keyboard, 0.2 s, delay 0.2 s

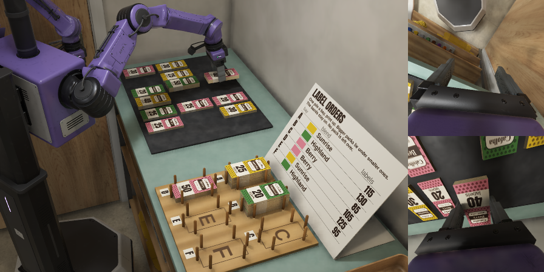R 60 904 1554, 17 98 6, -31 0 95, 57. L -492 897 1524, 0 100 0, -64 0 77, 94. Base. Camera 1831, 0 62 79, 100 0 0

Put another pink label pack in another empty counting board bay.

R> d6 r5 s48 x10
